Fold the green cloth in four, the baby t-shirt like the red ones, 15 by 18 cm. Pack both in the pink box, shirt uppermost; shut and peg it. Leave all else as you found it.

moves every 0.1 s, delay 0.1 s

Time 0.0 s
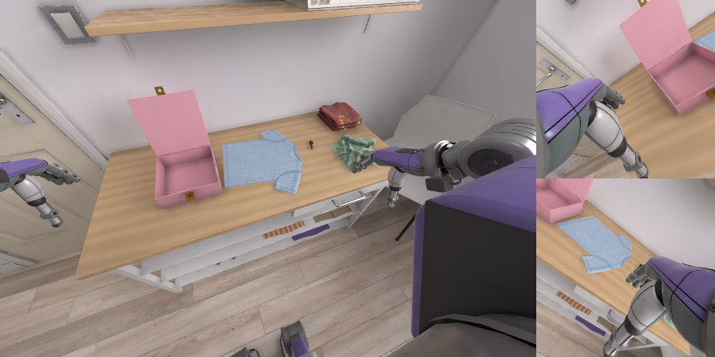C551 R563587319500600500464500593096t515488623i521606624m504606625r487607622e608573241 L387581306500600500536500407096t515512623i521394624m504394625r487393622e385563215 E479551

hold
E490500
E464499
E431498
E403498
E391498
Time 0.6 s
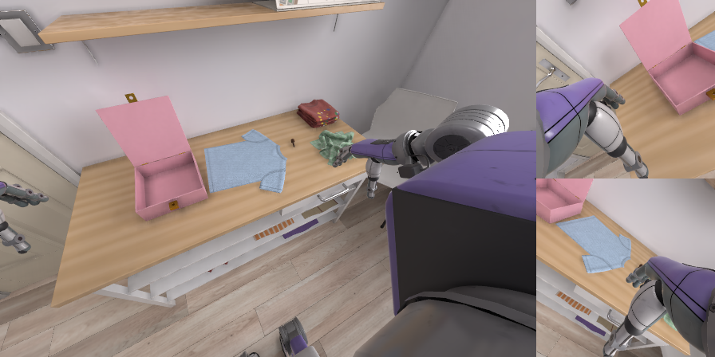C550 R542588331500600500444500583096t515488623i521606624m504606625r487607622e603574265 L373581280500600500556500417096t515512623i521394624m504394625r487393622e392563191 E466550

E401498
E429498
hold
hold
hold
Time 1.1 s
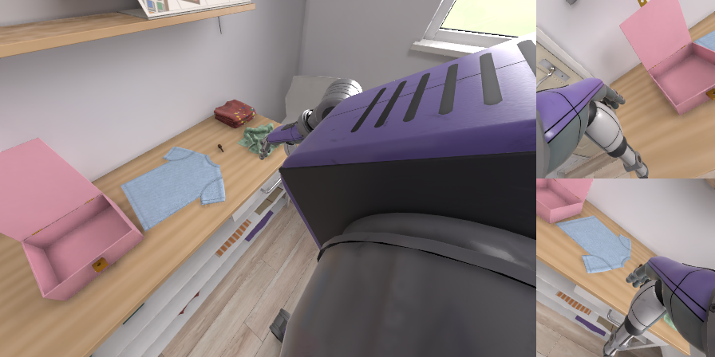C550 R505588341500600500418500558096t515488623i521606624m504606625r487607622e585574300 L365582233500600500582500442096t515512623i521394624m504394625r487393622e414563156 E445550

hold
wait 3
B500499500
B500497500
B500495500
B500492500
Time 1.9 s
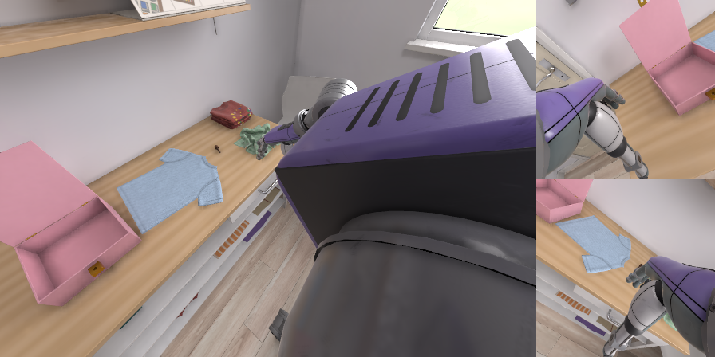C550 R504588341500600500418500557096t515488623i521606624m504606625r487607622e585574301 L365582232500600500582500443096t515512623i521394624m504394625r487393622e414563156 E445550

B500490500
B500487500
B500484500
B500482500
B500480500
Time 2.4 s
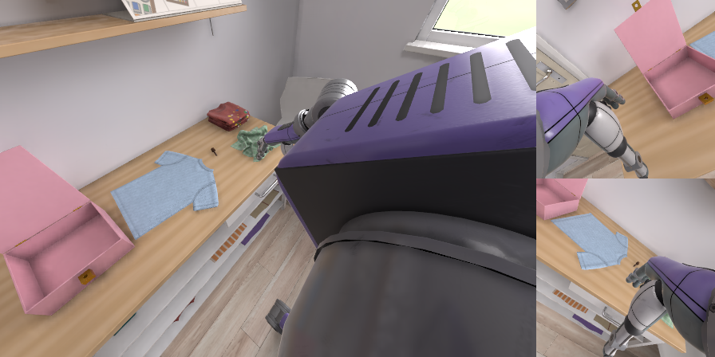C550 R504588341500600500418500557096t515488623i521606624m504606625r487607622e585574301 L365582232500600500582500443096t515512623i521394624m504394625r487393622e414563156 E445550

B500478500
B500476500
B500474500
B500471500
B500470500
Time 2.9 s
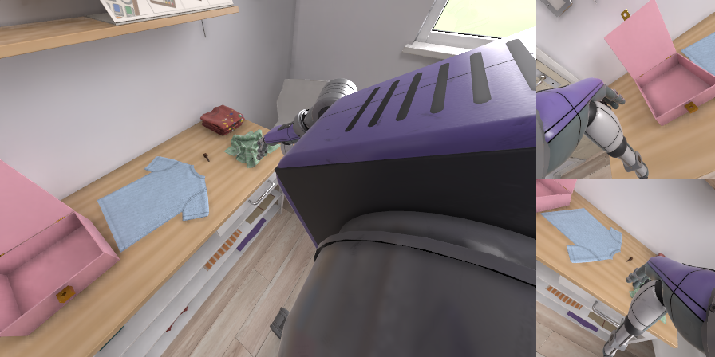C550 R504588341500600500418500557096t515488623i521606624m504606625r487607622e585574301 L365582232500600500582500443096t515512623i521394624m504394625r487393622e414563156 E445550

B500468500
B500466500
B500465500
B500464501
B500463501
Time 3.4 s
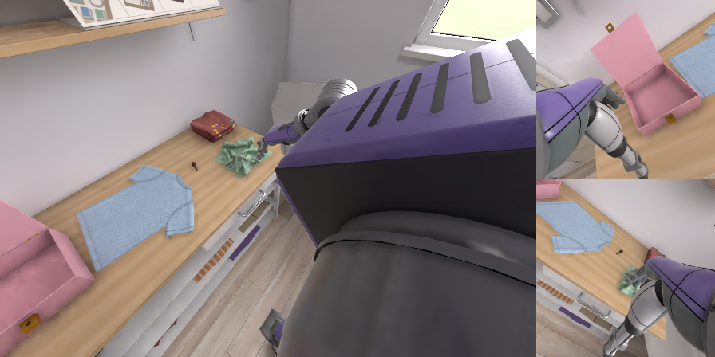C550 R504588341500600500418500557096t515488623i521606624m504606625r487607622e585574301 L365581232500600500582500443096t515512623i521394624m504394625r487393622e414563155 E445550

B500461500
B500460500
B500459500
B500459500
B500458500
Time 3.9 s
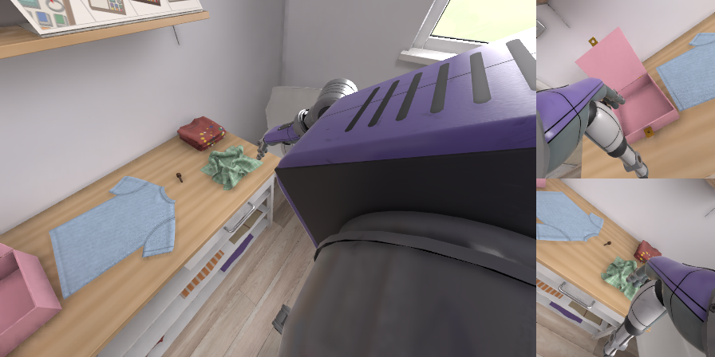C550 R504588341500600500418500557096t515488623i521606624m504606625r487607622e585574301 L365582232500600500582500443096t515512623i521394624m504394625r487393622e414563156 E445550

B500458500
B500458500
B500458500
B500458500
B500459500
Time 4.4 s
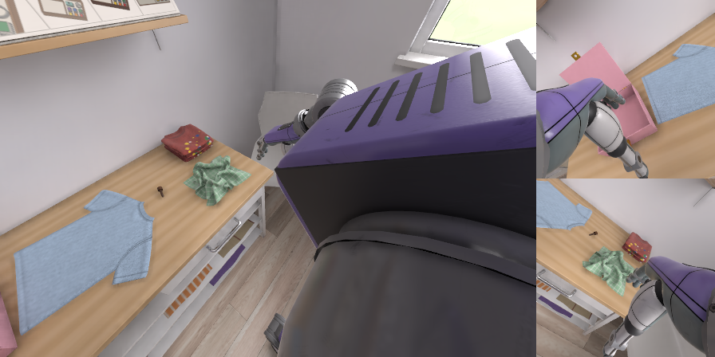C550 R504588341500600500418500557096t515488623i521606624m504606625r487607622e585574301 L365581232500600500582500443096t515512623i521394624m504394625r487393622e414563156 E445550

B500460500
B500460500
B500461500
B500461501
B500463501
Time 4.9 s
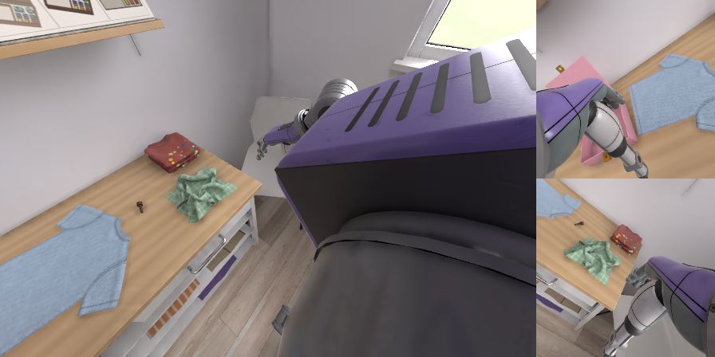C550 R504588341500600500418500557096t515488623i521606624m504606625r487607622e585574301 L365581232500600500582500443096t515512623i521394624m504394625r487393622e414563155 E445550

B500464500
B500465500
B500466500
B500468500
B500470500
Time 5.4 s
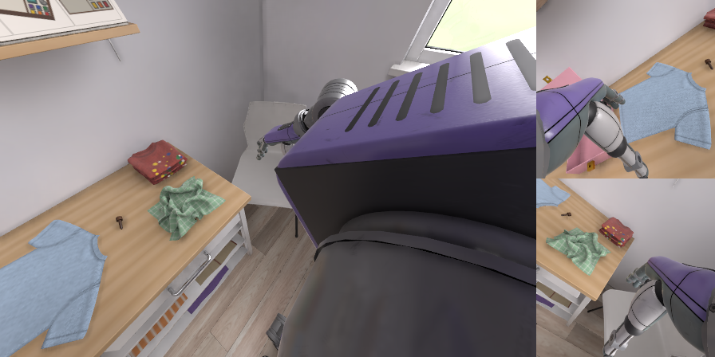C550 R504588341500600500418500557096t515488623i521606624m504606625r487607622e585574301 L365581232500600500582500443096t515512623i521394624m504394625r487393622e414563155 E445550

B500473500
B500475500
B500476500
B500478500
B500480500
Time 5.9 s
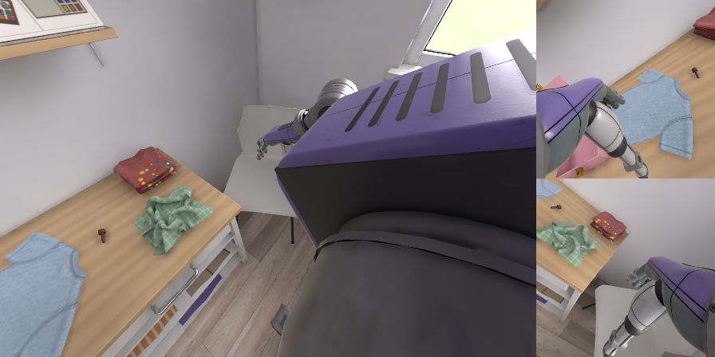C550 R504588341500600500418500557096t515488623i521606624m504606625r487607622e585574301 L365581232500600500582500443096t515512623i521394624m504394625r487393622e414563156 E445550

B500483500
B500485500
B500488500
B500491500
B500493500
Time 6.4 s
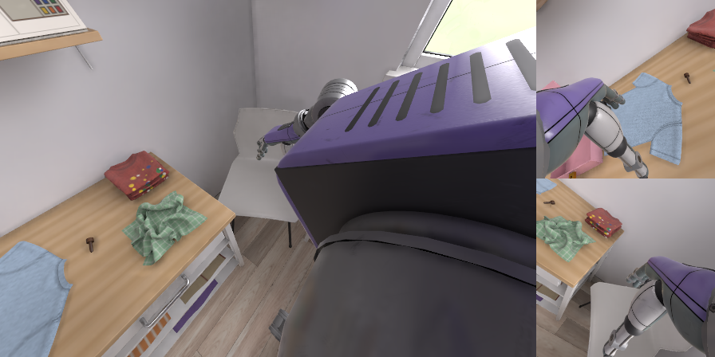C550 R504588341500600500418500557096t515488623i521606624m504606625r487607622e585574300 L365581232500600500582500443096t515512623i521394624m504394625r487393622e414563155 E445550

B500496500
hold
hold
hold
E507501
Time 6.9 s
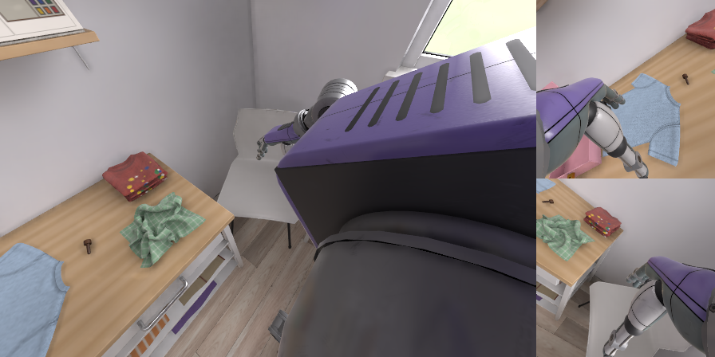C550 R504588341500600500418500557096t515488623i521606624m504606625r487607622e585574301 L365582232500600500582500443096t515512623i521394624m504394625r487393622e414563156 E445550

E528503
E560506
E595510
E621512
E633513
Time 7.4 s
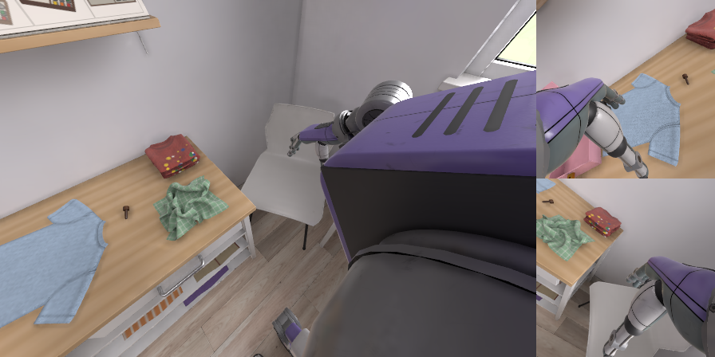C552 R539587333500600500441500581096t515488623i521606624m504606625r487607622e602573270 L372581276500600500559500419096t515512623i521394624m504394625r487393622e394563187 E464552

E629513
E608511
E575508
hold
hold
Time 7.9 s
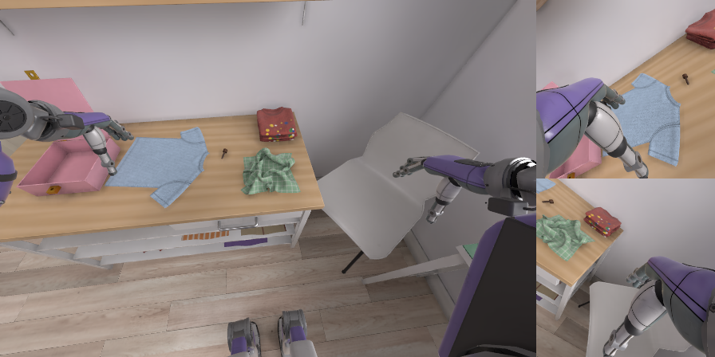C555 R583586300500600500490500599096t515488623i521606624m504606625r487607622e606572213 L410580334500600500510500401096t515512623i521394624m504394625r487393622e384562247 E494555

hold
hold
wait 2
R499500501 L501500500r500501500
R494501505t500506501i500494501m500494500r500494500 L508502499500502500500t500494501i500506501m500506500r500506500
R488502510500499500500t500511501i500489501m500488500r500488500 L517505499500505500500t500489501i500511501m500512500r500512500
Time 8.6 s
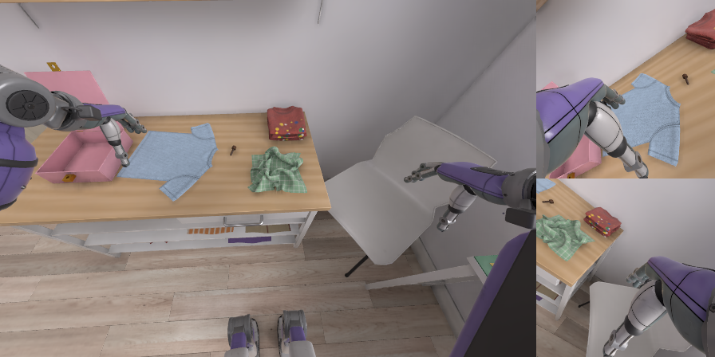C555 R584586299500600500492500600096t515489623i521604625m504605625r487605622e606572212 L413580336500600500507500400096t515511623i521396625m504395625r487395622e385562249 E495555

R485502513t500511501i500488501m500488500r500488500 L521507499500507500500t500488501i500512501m500512500r500512500
R490502509500499500500t500512500i500488500m500488500r500488500 L521507499500506500500t500487500i500512500m500512500r500512500
Rt500512500i500489500m500488500r500488500 L513505499500504500500t500488500i500511500m500512500r500512500
Rt500512500i500489500m500488500r500488500 L505502499t500488500i500511500m500512500r500512500
Rt500512500i500489500m500488500r500488500 Lt500488500i500511500m500512500r500512500
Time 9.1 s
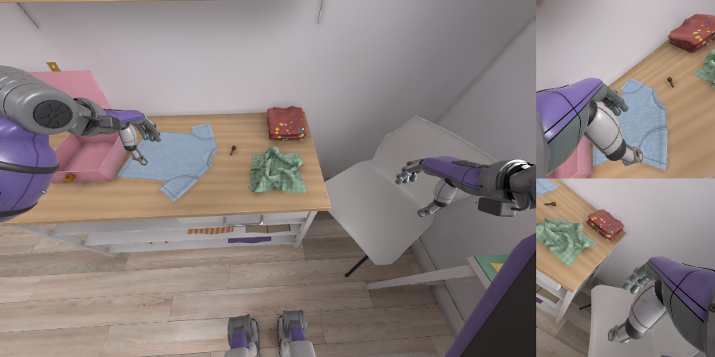C555 R580587303500600500490500600061t515509624i521584626m504585625r488585622e608571217 L421583335500600500499500400060t515491624i521416626m504416625r488415622e387564251 E495555

Rt500501500i500498500m500497500r500495500 L500500500t500497500i500501500m500501500r500505500
R500500500t501511499i500494499m500497499r500495500 Lt501483498i500509499m500504499r500504500
Rt500501500i500497500m500497500 Lt500499500i500504500m500504500r500504500
Rt500504500i500495500m500495500r500496500 Lt500497500i500505500m500505500
Rt500501500i500499500m500500501r500498500 Lt499500500i500501500m500500501
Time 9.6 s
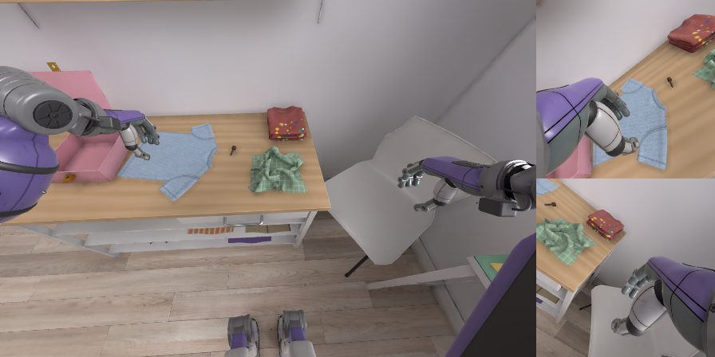C555 R580587303500600500490500600044t515517624i521576625m504577625r488576622e608571216 L421583335500600500499500400041t515480624i521425625m504424625r488425622e387564251 E495555

R499500501t501518497i500490498m500496499 L501500500t501484497i500509498m500503499
R496503506t500501500i500499500m500499500 L507503499500502500500t500498500i500502500m500501500
R492506511500499500500t500510498i500494499m500494499 L515506499500505500500t500505501i500498501m500502500
R489508515t499492501i500504501m500500501 L521508499500506500500i500495501
R488509517500498500500 L522508499500506500500
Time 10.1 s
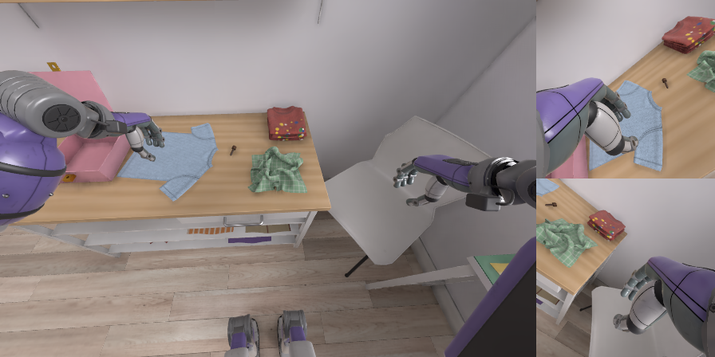C555 R577589307500600500489500599030t516526623i521570625m504572625r488575622e610570221 L426585335500600500494500400038t515479624i521426626m504425625r488425622e388566252 E495555

R487509517m500502500 L523509499500507500500
R486510518 L524510499500508500500
R483511519501498500500 L527512499500509500500
R482513520 L528513499500509499500
R480513519500498501500 L529514499500509499500
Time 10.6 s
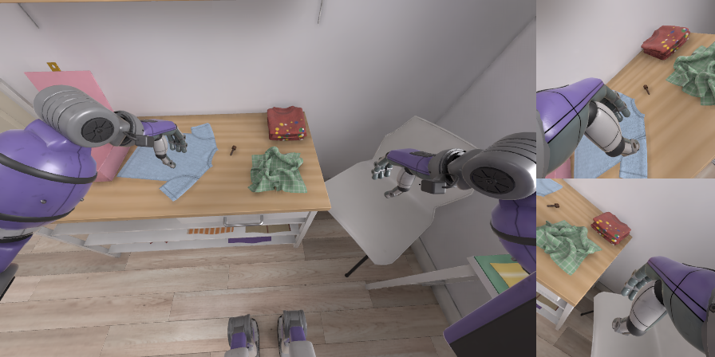C555 R569595316500600500486500599040t515519624i521574625m504574625r488575622e612569232 L439590334500600500480500402040t515481625i521426625m504426625r488425622e393570255 E495555

R478514520500498501500 L530516498500510500500
R477515519501498500500 L530517499500510500500
R475516519501498500500 L531518500500510500500
R475516518501498500500 L531518500500510500500
R474517517500498501500 L531518500500511500500
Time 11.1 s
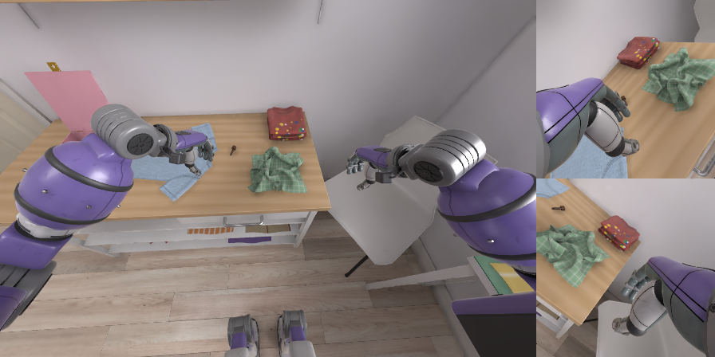C555 R557603326500600500483500598040t515519624i521574625m504574625r488575622e606575246 L455599334500600500462500407040t515481625i521426625m504426625r488425622e400576258 E495555

R474517515500497501500 L529518500500510499500
R474517513 L527518500500509499500
R474517512501498500500 L526519500500509500500
R475515511501498500500 L524518500500509500500
R476515510500498500500 L522517500500508500500
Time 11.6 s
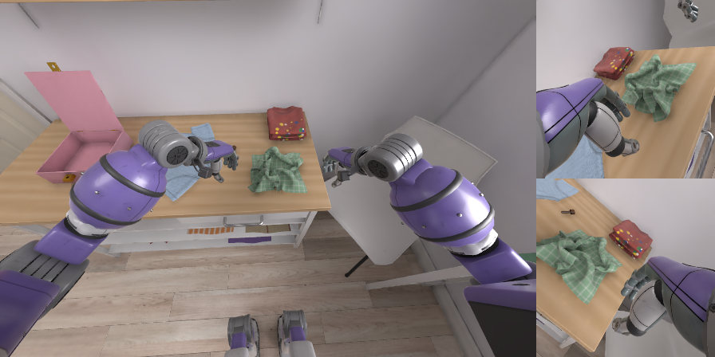C555 R543612333500600500479500598040t515519624i521574625m504574625r488575622e595584254 L469609334500600500447500415040t515481625i521426625m504426625r488425622e407581261 E495555

R477514508500498500500 L520516500500507499500
R478513507 L518516501501507499500
R479512506501498500500 L517515501500506500500
R480512505 L515514501500506500500
R482511505 L514512501500505500500
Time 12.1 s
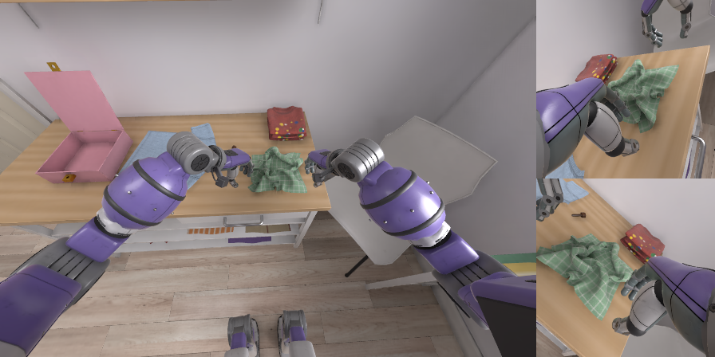C555 R532618337500600500476500597040t515519624i521574625m504574625r488575622e586589258 L479617334500600500437500422040t515481625i521426625m504426625r488425622e413584263 E495555

R488507503500499500500 L509509500500503500500
hold
hold
hold
hold
R500500501500497500500 L501500502500504500500
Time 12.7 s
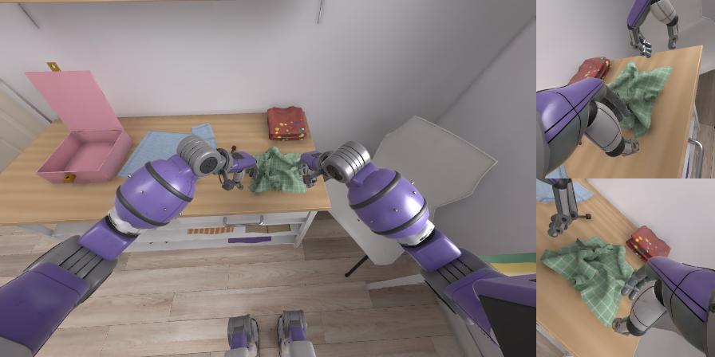C555 R529620338500600500475500597040t515519624i521574625m504574625r488575622e584590259 L481619334500600500435500424040t515481625i521426625m504426625r488425622e415584264 E495555

R499501502500494501500 L503501503500508500500
R498502503500491501500 L504502505501511500500
R498503503500491500500 L505503505500512500500
R498504504500490500500 L505505505500514500500
R498506504500488500500 L505506505500515499500
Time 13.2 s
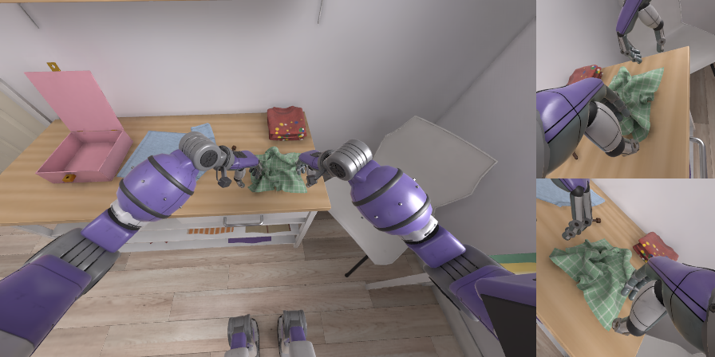C555 R528621339500600500461500592040t515519624i521574625m504574625r488575622e586588261 L483620337500600500421500438040t515481625i521426625m504426625r488425622e415582268 E495555

R498508504500487500500 L505509505500516499500
R498509504500486500500 L506511505500517500500
R498510504500486500500 L505513505500517500500
R499512503500486501500 L504513505500517500500
R499513502500487501500 L503513504500516500500
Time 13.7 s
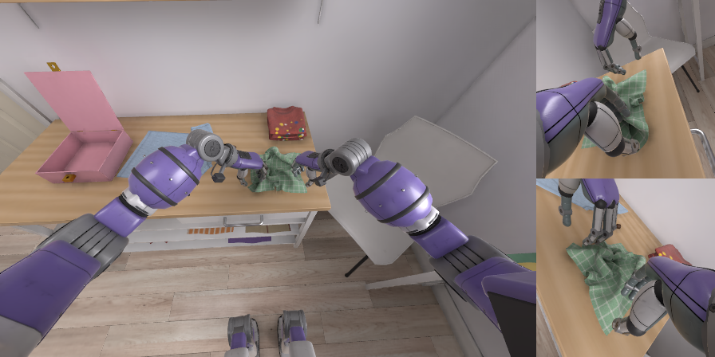C555 R527627341500600499439500580040t515519624i521574625m504574625r488575622e588585264 L486626339500600500407500464040t515481625i521426625m504426625r488425622e420580273 E495555

R499512503500489500500 L503513503500514500500
R499513502500490500500 L503514502500512500500
R498515502500491500500 L502515502500510500500
R499515502500493500500 L501515502500509500500
R499514501500494500500 L500514501500507500500
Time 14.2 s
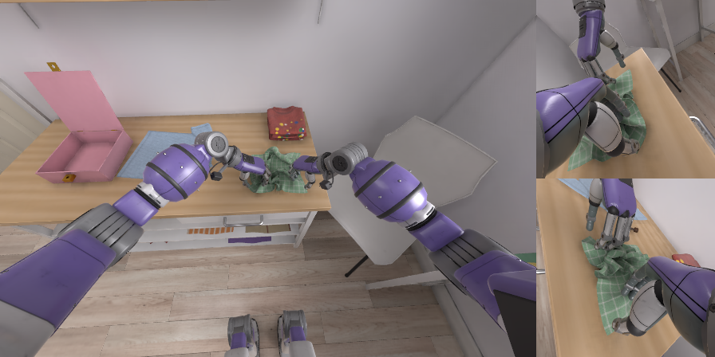C555 R527634342500600499427500568040t515519624i521574625m504574625r488575622e587584266 L487634340500600500401500485040t515481625i521426625m504426625r488425622e425579277 E495555

R500509500 L501509500500505500500
hold
hold
hold
hold
R500502500500499500500 L500502501
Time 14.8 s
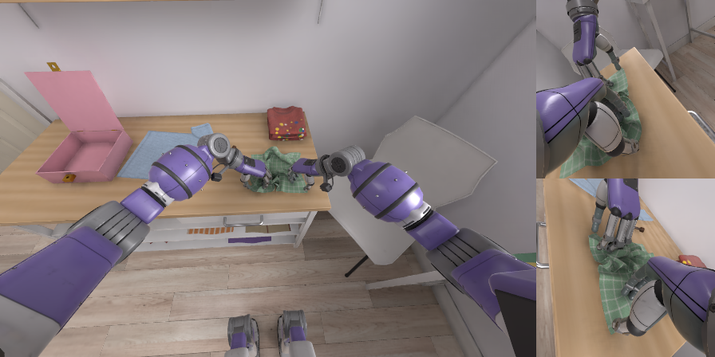C555 R527636342500600500425500566040t515519624i521574625m504574625r488575622e587584267 L487636340500600500401500489040t515481625i521426625m504426625r488425622e427579278 E495555

R500504500 L500504501
L500503500
hold
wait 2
R500502500 L500502500
R500503500 L500503500m500499500
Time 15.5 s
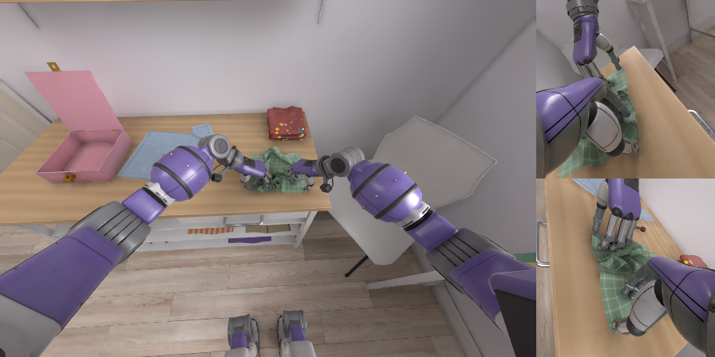C555 R527637342500600500424500565040t515519624i521574625m504574625r488575622e586585267 L487637341500600500401500489040t515481625i521426625m504426625r488425622e427579278 E495555

hold
Ri500501500
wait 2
R501502500501500501500t500505500i500496500m500496500r500495500 L499502500500500499500t500494500i500505500m500504501r500505500
R501502500502500502500 L499503500500500498500
Ri500496500m500496500r500495500 Li500505500m500504500r500505500
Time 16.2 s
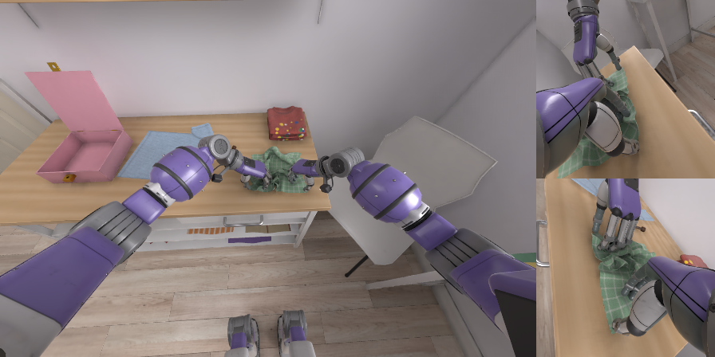C555 R527637343499600501424499565037t515520624i521572625m504572625r488573622e587585266 L487637341502600500401502489037t515480625i521428625m504428625r488428622e427580278 E495555

R500503500t500504500i500496500m500496500r500495500 L500503500500500499500t500494500i500505500m500506500r500505500
Rt500504500i500496500m500496500r500495500 Li500505500r500505500
Ri500496500m500496500r500495500 Lt500493499i500505500m500505500r500505500
Rt500505500i500495500m500496500r500495500 L500504499500500500500t500492499i500505500m500506500r500505500
Rt501505500m500496500r500495500 Lt500492499i500505500r500505500
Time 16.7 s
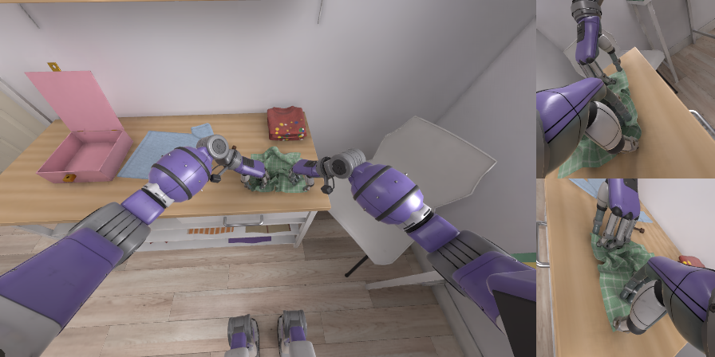C555 R527637342498600501424498565029t514522624i521566625m504566625r488565622e587585266 L487637341503600500401503489026t515476625i521436625m504435625r488435622e427580278 E495555

Rt501506500i500495500m500496500r500495500 Li500505500m500505500r500505500
Rt500506500i500495500m500496500r500494500 L501503500t500494500i500506500m500505500r500505500
Rt500507500i500495500m500496500r500494500 Li500506500m500505500r500505500
Rt500507500i500495500m500496500r500494500 Lt500494500i500506500m500505500r500505500
Rt500508499i500495500m500496500r500494500 Lt500493500i500506500m500505500r500505500
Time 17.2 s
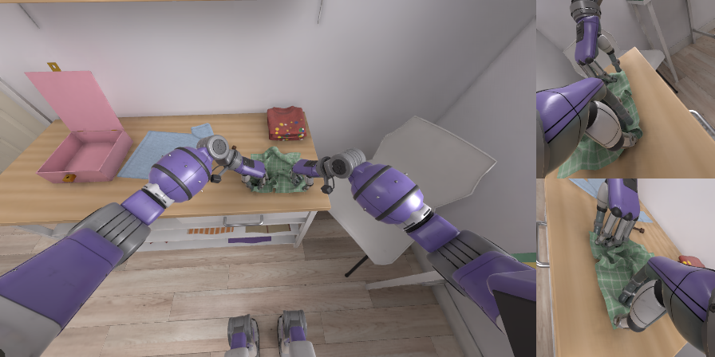C555 R527637343498600501424498565017t514527625i521558625m504560625r488556622e587585266 L487637341503600500401503489011t515470625i521444626m504443625r488443622e427580278 E495555

Rt501508499i500495500m500496500r500494500 Lt500492499i500506499m500505500r500506500
Rt501508499i500495500m500496500r500494500 Lt500491499i500507498m500506500r500506500
Ri500494500m500495500 Lt500494499m500506499r500506500
Rt500505500i500494499m500495500 Lt500495499i500503499m500502499
Rt500505500m500495500 Lt502478492i498512495m501506496
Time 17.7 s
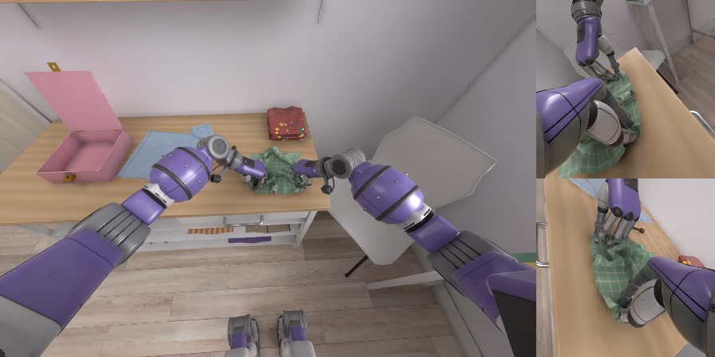C555 R527637343498600502424498565002t515535624i521551626m504553625r487548622e587585266 L487637341503600501401503489002t515466625i521450625m504449626r487452622e427580278 E495555

Rt500505500i500497499m500495500 Lt504463482i497520490m501510494
Rt500503499i500498499m500499499 Lt506456475i497526486m501513493
Rt502518494i499489496m500495497 Lt506459476
Rt504533485i497480491m501490495
Rt506544475i496473485m501486492
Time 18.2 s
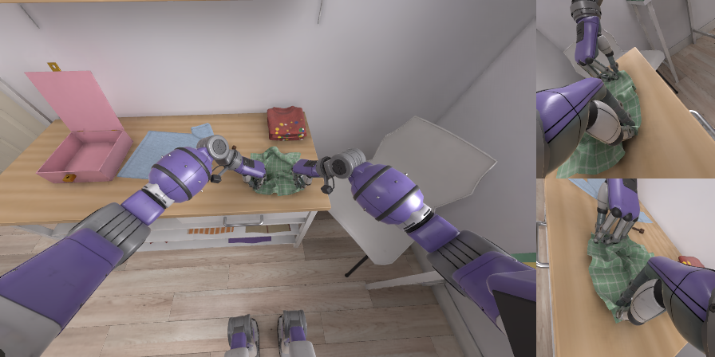C555 R527637343498600502424498565000t515536625i522549625m504551626r488548622e587585266 L487637341503600500401503489000t515460624i522449626m505451624r487453622e427580278 E495555

hold
Ri496475486
Rt506544475
R501502499 L499502500
R501497500 L499497500
R501490501499500500500 L499490500500499501500
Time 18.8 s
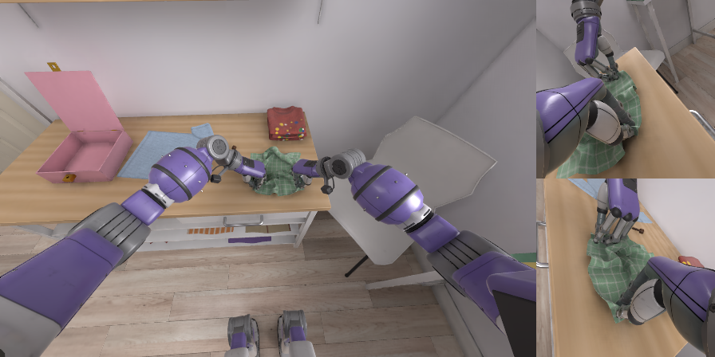C555 R527637342498600502424497565000t515536625i521549625m506552626r488548622e587585266 L487637341503600500401503489000t515460624i522449626m505451624r487453622e427580277 E495555

R501483502499499499500 L499484501500498502500
R501481502 L499482501500498502500
R500480503499499499500 L499480502499497501500
R500479504 L499478502
R501477504499499500500 L499476503500497500500
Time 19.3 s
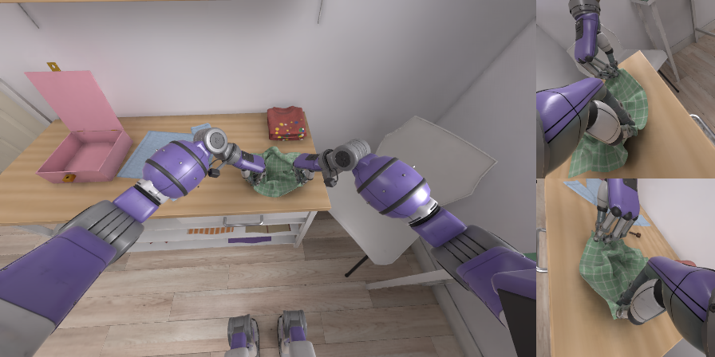C555 R527628343499600500423499564000t515536625i521549625m506552626r488548622e589582269 L486628341500600500401500485000t515459623i522449626m505451624r487453622e424577278 E495555

R502475504499498500500 L499476504500496500500e492491505
R502473506500498500500 L498473505500496500500
R501473507500498500500 L498473506500496500500
R501472508 L498473507500496500500
R502473509500499500500 L497473508499495500500
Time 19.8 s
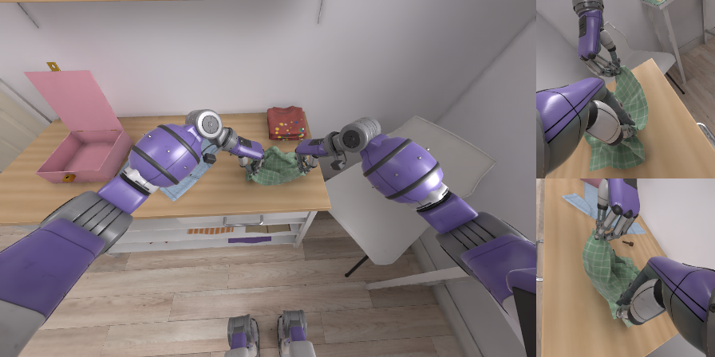C555 R528614346499600500421500562000t515536625i521549625m506552626r488548622e590577274 L486614344500600500402500479000t515459623i522449626m505451624r487453622e421572281 E495555

R502474509500498500500 L497473509500496500500
R502475509 L497475509500496500500
R501477510 L498477509500496500500
R501479509500499500500 L498479508500496500500
R501481509500498500500 L498481508500497500500
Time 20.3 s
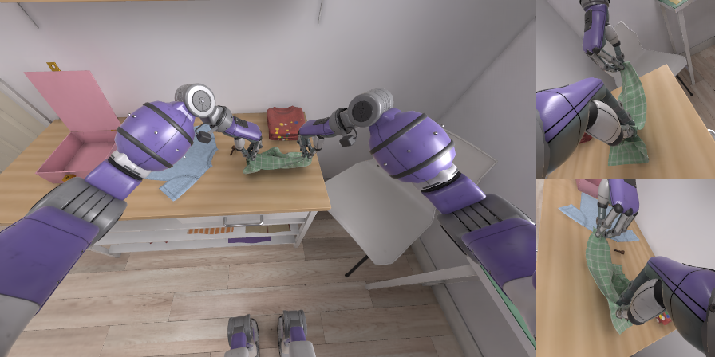C555 R529601351499600500420500560000t515536625i521549625m506552626r488548622e589572280 L484601348500600500404500471000t515459623i522449626m505451624r487453622e420567285 E495555

R501482509 L498483508500497500500
R501484508 L499484508
R501486507500499500500 L498486507500498500500
R501491505 L499491504
hold
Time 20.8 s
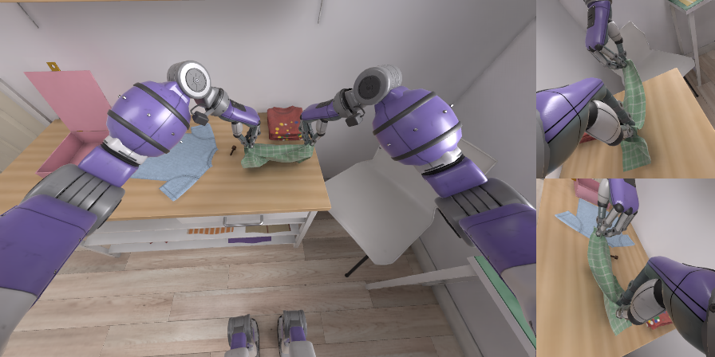C555 R529593355499600500419500558000t515536625i521549625m506552626r488548622e588568284 L483593352500600500406500467000t515459623i522449626m505451624r487453622e421563287 E495555

hold
hold
hold
L500500500
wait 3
R501493498 L500493499
R501486497500499500500 L500486497
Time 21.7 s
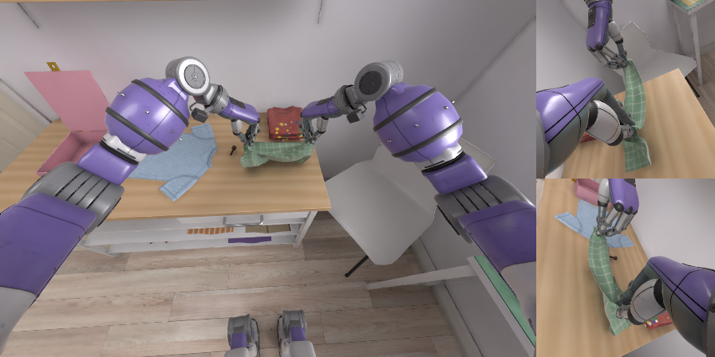C555 R529593355500600500419500558000t515536625i521549625m506552626r488548622e588568285 L483593352500600500406500467000t515459623i522449626m505451624r487453622e421563288 E495555

R501481495500498500500 L501481495
R501482494500498500500 L501482494
R501481493500498500500 L501481492
R502480491499497500500 L500481491
R502480489499497500500 L501480489
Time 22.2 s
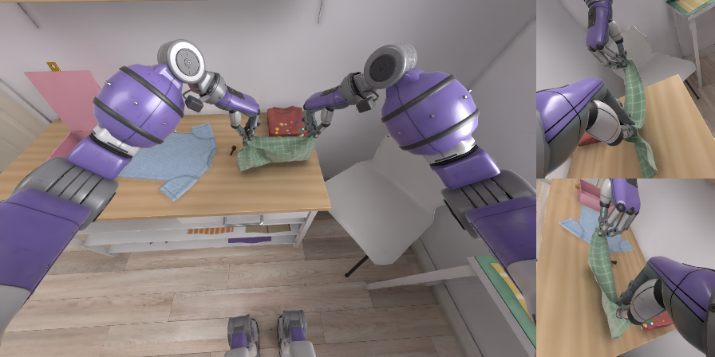C555 R530583352499600500417500556000t515536625i521549625m506552626r488548622e590565286 L484583349500600500406500467000t515459623i522449626m505451624r487453622e419560288 E495555

R502480488500497500500 L501480488
R502482486500497500500 L501482486
R502484484500497500500 L501484484
R502487482 L502487482
R502489481500498500500 L502488481
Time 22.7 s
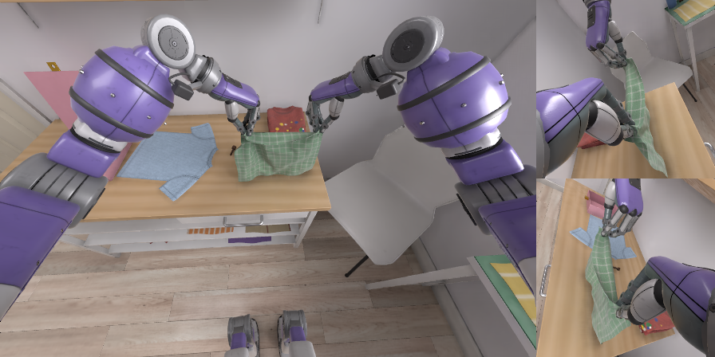C555 R531574345500600500414500551000t515536625i521549625m506552626r488548622e593562285 L484574342500600500406500467000t515459623i522449626m505451624r487453622e416558288 E495555

R502490479499498500500 L502490479
R502491479499498500500 L502491479
R502492479500498500500 L502493479e492498496
R502495479500498500500 L502494479
R501496480 L502496480
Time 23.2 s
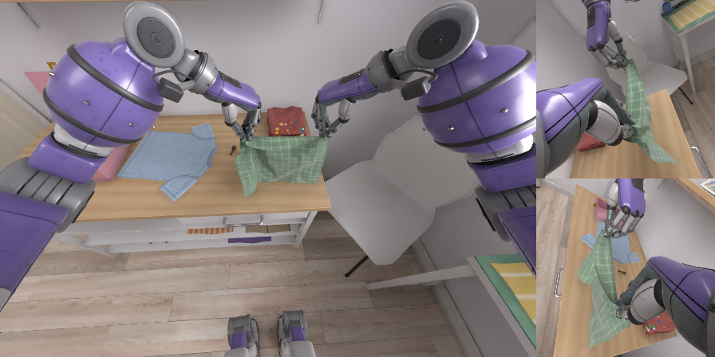C555 R532569334500600500412500548000t515536625i521549625m506552626r488548622e598561280 L485569331500600500406500467000t515459623i522449626m505451624r487453622e412558285 E495555

R502497481499499500500 L502497481
R502498481499498500500 L501498481
R502499483 L501499483
R500499490 L501500490
R500500496 L501500496
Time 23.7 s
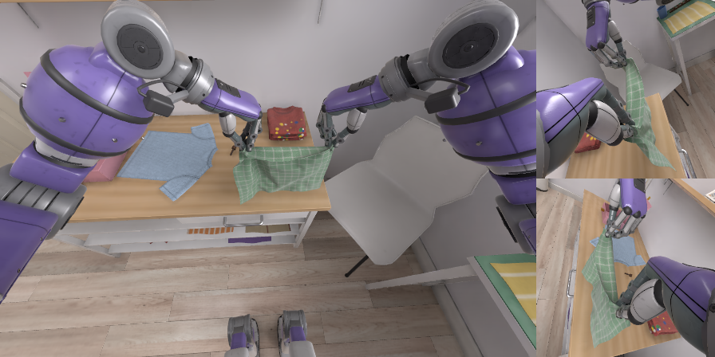C555 R533568325500600500411500546000t515536625i521549625m506552626r488548622e602560276 L486568321500600500406500467000t515459623i522449626m505451624r487453622e409559283 E495555

hold
hold
hold
hold
hold
